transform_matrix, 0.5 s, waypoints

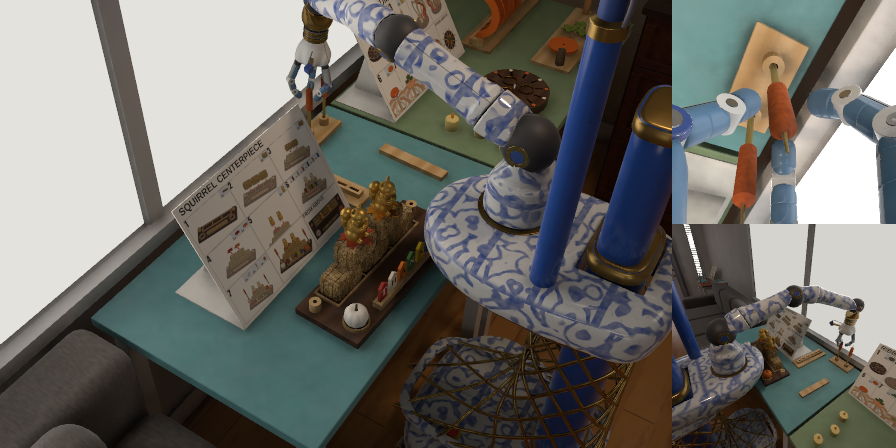R 686 -155 158, 7 12 -99, 100 -6 7, 35, tips 0 -26 147, 22 13 146, -23 13 146. Base. Camera -292 1207 1320, 40 -60 -70, -84 -55 -1
matrix: 0.050 0.996 0.074 0.686 0.991 -0.058 0.118 -0.155 0.122 0.067 -0.990 0.158; gripper: 0.035; thumb: 0.000 -0.026 0.147; index: 0.022 0.013 0.146; middle: -0.023 0.013 0.146
base: 0.000 0.000 0.000

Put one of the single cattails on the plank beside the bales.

matrix: 0.050 0.996 0.076 0.687 0.991 -0.058 0.116 -0.155 0.120 0.069 -0.990 0.145; gripper: 0.033; thumb: 0.000 -0.023 0.147; index: 0.020 0.012 0.146; middle: -0.021 0.012 0.146
